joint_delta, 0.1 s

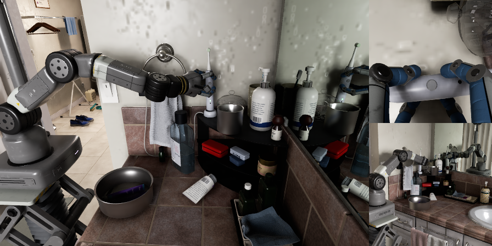R joints 3 48 64 -81 -50 -67, 665 144 1193, 67 73 -12, -58 42 -70, 35, tips 0 -24 121, 25 0 122, 0 25 121, -23 0 121. Torso joints 259. Camera 654 -665 1389, -10 91 -40, 100 9 -4

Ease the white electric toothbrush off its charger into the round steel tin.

R500495483482503529485t500510496i480500491m500482492r517500492
